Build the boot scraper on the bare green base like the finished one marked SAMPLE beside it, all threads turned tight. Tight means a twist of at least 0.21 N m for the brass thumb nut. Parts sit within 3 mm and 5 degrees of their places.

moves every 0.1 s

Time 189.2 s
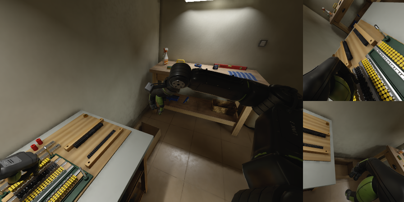C533 R506581360500600499450501587030t515524624i524569625m506569625r490540566l479539559e593546323 L386619308478597511459501409000t521451584i518447626m506459573r490463565l478463559e372545212

Lt501489507i502494502m500505497r501505499l501503500
Lt499507514i501491502m500503497l501502502
Lt499516516
Lt501513515i500494501m500501499
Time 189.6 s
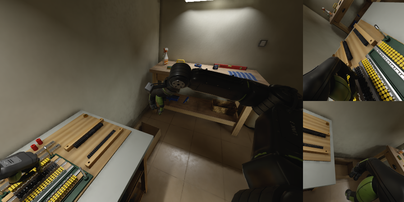C533 R506581360500600499450501587030t515524624i524569625m506569625r490540566l479539559e593546323 L386619308478597511459501409000t520458600i520437628m505463570r491466565l479466561e372545212

Lt502516513i500494501
Lt501514511i500494501
Lt500515510i500494500
Lt499514509i500493500
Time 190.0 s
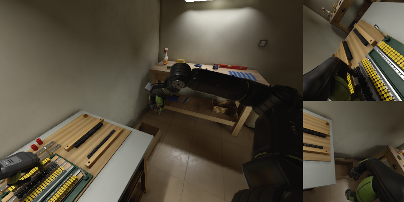C533 R506581360500600499450501587030t515524624i524569625m506569625r490540566l479539559e593546323 L386619308478597511459501409013t522475614i520430629m506463570r491466565l479466561e372545212

Lt498513507i501490500
Lt498513506i501487500
Lt498514505i501486499
L500501500t499514503i501487499
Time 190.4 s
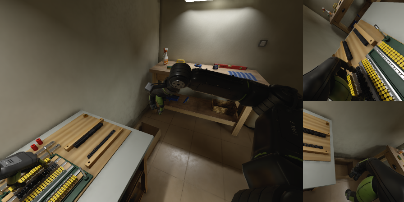C533 R506581360500600499450501587030t515524624i524569625m506569625r490540566l479539559e593546323 L386619308478597511459501409038t520492622i521414629m506463570r491466565l479466561e372545212

L500502500t499514502i501488498
L500502499t498515500i501488498
L500502499t498515499i500494498
L499503499t498514498i500494498
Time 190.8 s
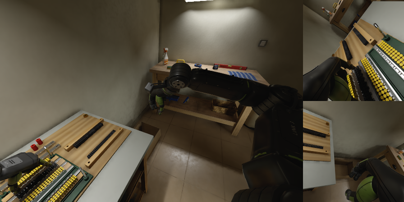C533 R506581360500600499450501587030t515524624i524569625m506569625r490540566l479539559e593546323 L386621308478597511459501409061t518510623i522404627m506463570r491466565l479466561e372546213

L499503499t498514496i500494498
L500502499t499512496
L500502500t499508496
L500502500i500494498
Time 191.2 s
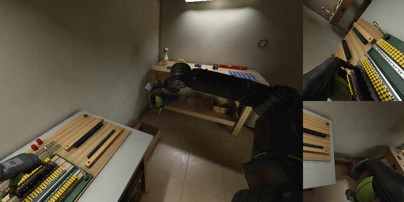C533 R506581360500600499450501587030t515524624i524569625m506569625r490540566l479539559e593546323 L385622308478597511459501409075t516523619i522403627m506463570r491466565l479466561e372546213

L500502499i500494498
L499502499
L499502499i501494498
L500502500i501494498
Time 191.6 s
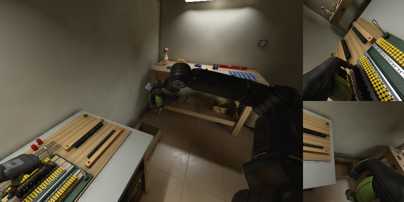C533 R506581360500600499450501587030t515524624i524569625m506569625r490540566l479539559e593546323 L385624308478597511459501409078t516525617i522401626m506463570r491466565l479466561e372547214

L500502500i501494498e500505502
L500502500i500494498e499508500
L500503499i500494498e499508500
L499502499i500494498e500503502
